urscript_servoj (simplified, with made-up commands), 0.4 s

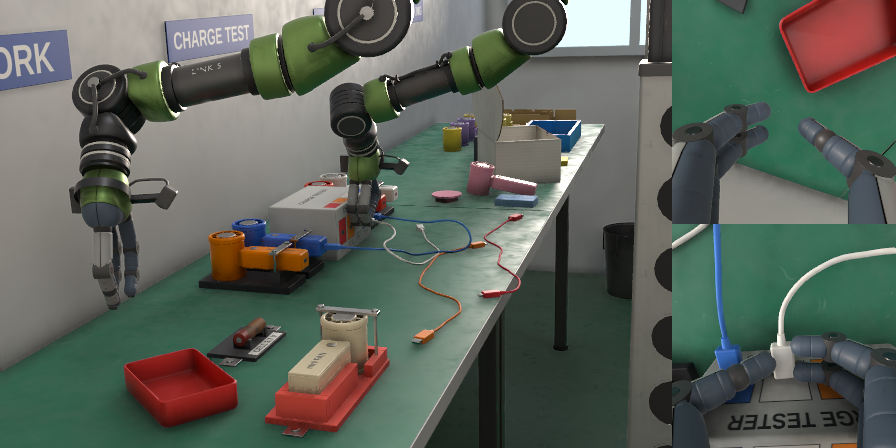R joints -6 0 72 -41 -79 -75, 431 -253 840, 0 0 -100, -3 100 0, 11, tips 0 -15 127, 12 13 130, -12 13 129. L joints 14 20 59 -40 -86 -79, 532 409 919, -1 -1 -100, -34 94 0, 24, tips 0 21 146, 12 -20 146, -12 -21 147. Torso joints 835. Base. Camera -117 1325 1263, 35 -90 -24, -94 -35 -5
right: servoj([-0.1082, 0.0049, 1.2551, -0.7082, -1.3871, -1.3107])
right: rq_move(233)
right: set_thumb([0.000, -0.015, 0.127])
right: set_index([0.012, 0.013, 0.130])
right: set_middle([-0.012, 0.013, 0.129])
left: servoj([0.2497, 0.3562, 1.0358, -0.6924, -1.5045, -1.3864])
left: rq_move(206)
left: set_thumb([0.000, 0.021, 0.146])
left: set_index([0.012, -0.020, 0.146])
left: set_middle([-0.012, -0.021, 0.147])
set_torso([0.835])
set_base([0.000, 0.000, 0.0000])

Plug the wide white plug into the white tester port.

right: servoj([-0.1075, 0.0186, 1.2464, -0.7049, -1.3972, -1.3017])
right: rq_move(255)
right: set_thumb([0.000, -0.013, 0.126])
right: set_index([0.012, 0.013, 0.129])
right: set_middle([-0.012, 0.012, 0.129])
left: servoj([0.2489, 0.3622, 1.0243, -0.6928, -1.5020, -1.3832])
left: rq_move(205)
left: set_index([0.012, -0.019, 0.147])
left: set_middle([-0.012, -0.020, 0.147])
